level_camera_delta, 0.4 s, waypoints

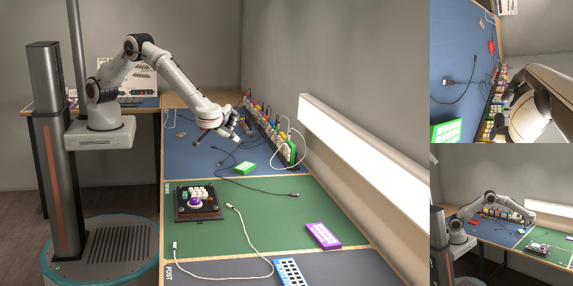R 92 524 1488, 66 65 38, -32 -21 92, 15, tips 24 41 154, 25 93 157, 9 61 105, -14 57 93, -30 55 84. Base. Camera 659, 0 35 94, 100 -1 0

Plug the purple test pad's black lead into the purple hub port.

R488513520468465521501t500500500i500500500m500500500r500500500l500500500 B500500500
